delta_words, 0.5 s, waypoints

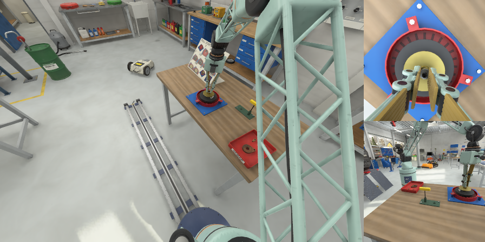R 216 584 783, 0 100 0, 93 0 -36, 15. Base. Camera 697, 0 78 62, 100 0 0

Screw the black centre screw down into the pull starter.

R away 1 ccw 9 B500500500
